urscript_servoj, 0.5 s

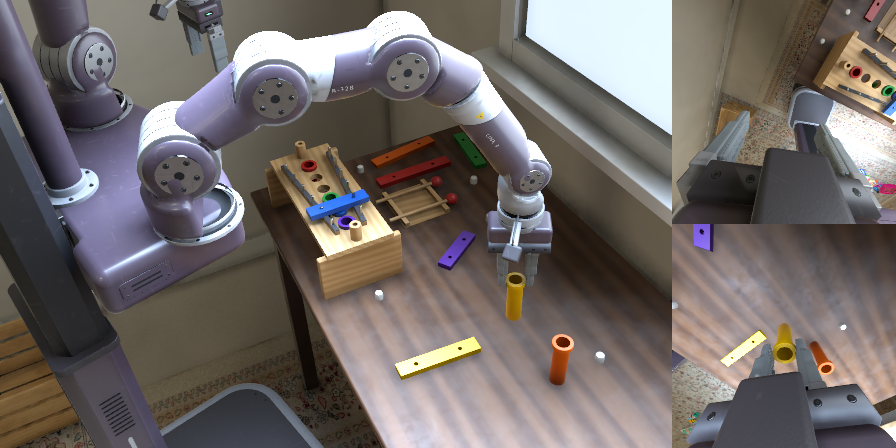R joints 28 58 18 71 0 32 -73, 479 -416 873, 1 -1 -100, 71 -70 1, 33. L joints 23 5 28 113 0 34 -24, 345 311 1063, 0 0 -100, 0 -100 0, 94. Torso joints 793. Base. Camera -196 -965 1743, 40 64 -65, 80 -60 -10
servoj([0.4964, 1.0171, 0.3184, 1.2383, -0.0055, 0.5554, -1.2819]) # right
rq_move(167) # right
servoj([0.4098, 0.0869, 0.4888, 1.9758, 0.0010, 0.5887, -0.4104]) # left
rq_move(0) # left
set_torso([0.793])
set_base([0.000, 0.000, 0.0000])

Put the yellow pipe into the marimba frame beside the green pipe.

servoj([0.2751, 0.7157, 0.4198, 1.5417, -0.0004, 0.4614, -1.0660]) # right
rq_move(193) # right
servoj([0.4105, 0.0869, 0.4887, 1.9756, 0.0025, 0.5887, -0.4125]) # left
set_base([0.000, 0.000, -0.0001])
